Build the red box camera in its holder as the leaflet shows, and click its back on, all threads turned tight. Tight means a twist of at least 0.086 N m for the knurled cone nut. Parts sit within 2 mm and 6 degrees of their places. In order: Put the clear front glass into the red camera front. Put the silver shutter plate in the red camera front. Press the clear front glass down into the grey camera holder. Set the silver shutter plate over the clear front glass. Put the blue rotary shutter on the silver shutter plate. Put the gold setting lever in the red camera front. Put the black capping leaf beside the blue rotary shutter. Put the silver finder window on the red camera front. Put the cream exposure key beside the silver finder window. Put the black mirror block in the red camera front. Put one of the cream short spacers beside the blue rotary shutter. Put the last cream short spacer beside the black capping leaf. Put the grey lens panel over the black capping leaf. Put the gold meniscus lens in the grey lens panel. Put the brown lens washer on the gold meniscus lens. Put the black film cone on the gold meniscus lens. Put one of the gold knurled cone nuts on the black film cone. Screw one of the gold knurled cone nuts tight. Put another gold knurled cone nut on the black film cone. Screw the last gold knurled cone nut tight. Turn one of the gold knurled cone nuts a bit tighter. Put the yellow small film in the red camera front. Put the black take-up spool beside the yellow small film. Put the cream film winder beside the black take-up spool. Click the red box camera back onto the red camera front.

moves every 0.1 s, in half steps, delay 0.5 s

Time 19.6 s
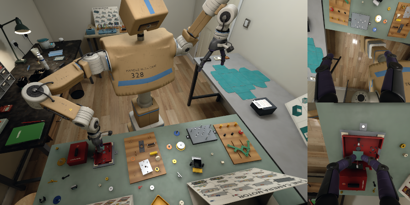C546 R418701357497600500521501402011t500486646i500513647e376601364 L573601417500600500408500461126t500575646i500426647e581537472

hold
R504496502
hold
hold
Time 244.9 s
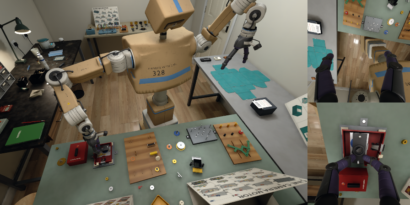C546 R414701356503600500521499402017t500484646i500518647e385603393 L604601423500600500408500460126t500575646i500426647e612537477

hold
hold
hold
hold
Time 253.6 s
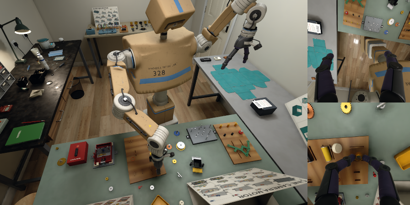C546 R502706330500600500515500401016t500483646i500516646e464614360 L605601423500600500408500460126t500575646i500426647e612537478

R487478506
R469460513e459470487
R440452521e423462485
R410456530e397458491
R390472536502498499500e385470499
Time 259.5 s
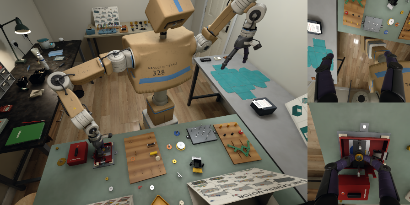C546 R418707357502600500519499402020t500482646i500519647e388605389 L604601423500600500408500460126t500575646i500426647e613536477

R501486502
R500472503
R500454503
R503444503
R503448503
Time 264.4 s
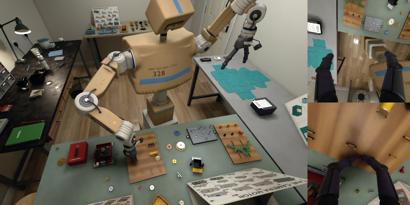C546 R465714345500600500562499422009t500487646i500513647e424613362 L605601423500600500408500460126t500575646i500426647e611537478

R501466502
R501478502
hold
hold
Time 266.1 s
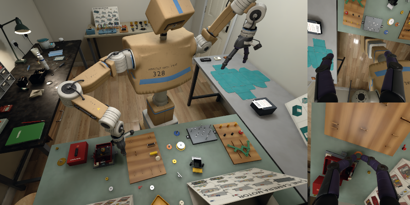C546 R450695349500600499549499413009t500487646i500513647e406603370 L604601423500600500408500460126t500575646i500426647e611537478

R477532506
R498522501
R501506502498500501500
hold
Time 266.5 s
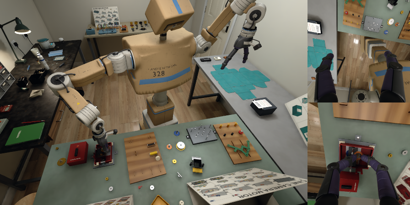C546 R426696355501600500527500404009t500487646i500513647e389603387 L604601423500600500408500460126t500575646i500426647e611537478

hold
R504504505
R504512505
R503512503
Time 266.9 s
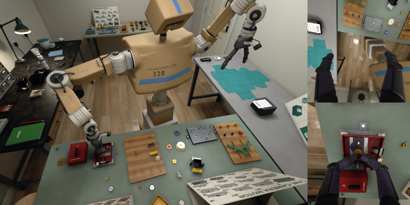C546 R418702356500600501520501402009t500487646i500513647e387605390 L604601423500600500408500460126t500575646i500426647e611537477

R503508503
hold
R501500504
hold
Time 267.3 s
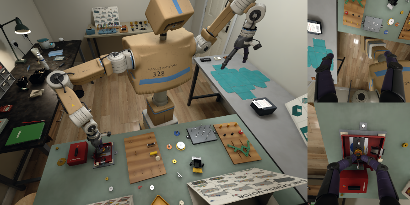C546 R418702356500600500519500402009t500487646i500513647e387605390 L604601423500600500408500460126t500575646i500426647e611537478

hold
R500498503
R500494503
R501496502
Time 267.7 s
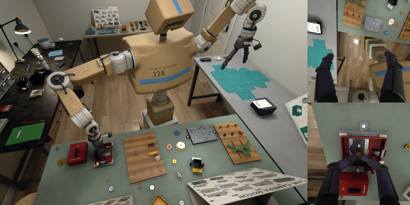C546 R418704357500600500519500402009t500487646i500512647e387605389 L604601423500600500408500460126t500575646i500426647e611537478

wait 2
R503496503
R504496505
R502496506
R498498507
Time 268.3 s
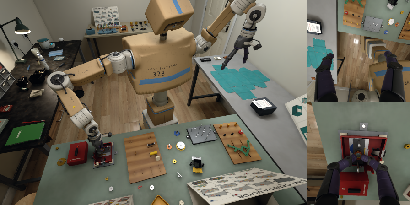C546 R418704357500600500519500402009t500487646i500513647e387605389 L604601423500600500408500460126t500575646i500426647e611537477

R495498504
R496498501
R499496498
R503496497
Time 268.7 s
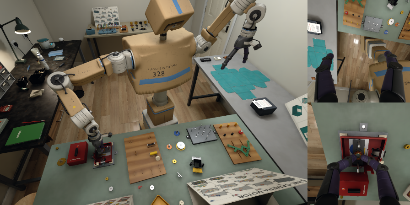C546 R419704357500600500519500402009t500487646i500513647e388605389 L604601423500600500408500460126t500575646i500426647e611537478

R506496498
R506498501
R505498506
R501498507
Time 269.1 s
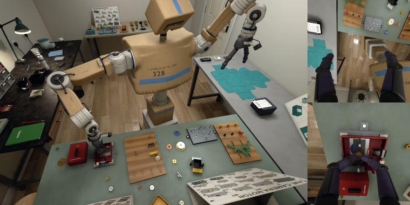C546 R418705357500600500519500402009t500487646i500513647e387605390 L604601423500600500408500460126t500575646i500426647e611537478

R497498505
hold
R500498503
hold
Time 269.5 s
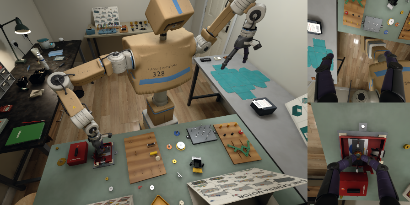C546 R419705356500600500519500402009t500487646i500513647e388605389 L604601423500600500408500460126t500575646i500426647e611537478

hold
hold
R501498502
hold
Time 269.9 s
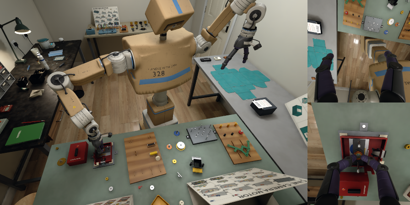C546 R418705357500600500519500402009t500487646i500513647e387605389 L604601423500600500408500460126t500575646i500426647e611537478

hold
hold
Rt500503498i500495497
Rt500498499i500501499
Rt500495500i500505500
R500498503t500495500i500506500
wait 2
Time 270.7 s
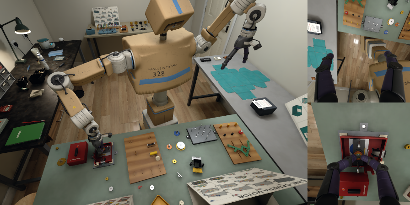C546 R418705357500600500519500402009t500487646i500512647e388605389 L604601423500600500408500460126t500575646i500426647e611537478

hold
hold
hold
R503488503
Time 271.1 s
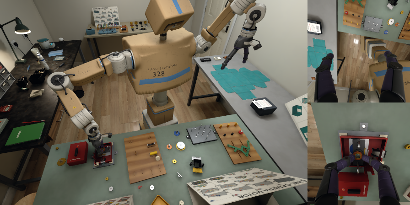C546 R418705357500600500519500402018t500482646i500517646e388605389 L604601423500600500408500460126t500575646i500426647e611537478

R503476503
R501462504
R501452502
R501454502
R501464502
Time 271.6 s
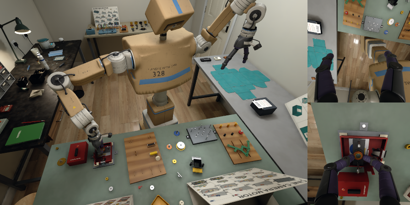C546 R418705357500600500519500402020t500481646i500518646e388605389 L604601423500600500408500460126t500575646i500426647e611537478

R500478503500500500500
hold
hold
hold
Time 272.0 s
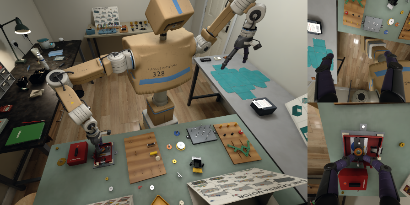C546 R418697357500600500519500402020t500481646i500518646e386604391 L604601423500600500408500460126t500575646i500426647e611537478

R503514503t500492500i500508500
R501530504
R501538504
R501536504
R501532504
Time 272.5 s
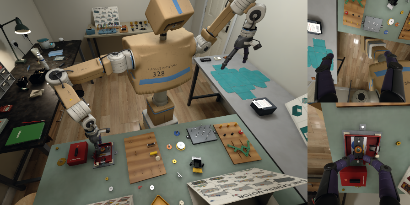C546 R418694357500600500519500402020t500481646i500518646e385603393 L604601423500600500408500460126t500575646i500426647e611537478

R501522502
R500516503
R501512504
R503506503
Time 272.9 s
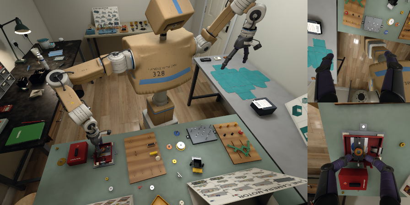C546 R418699357500600500519500402034t500474646i500525646e386604391 L604601423500600500408500460126t500575646i500426647e611537478

hold
hold
hold
R502496499
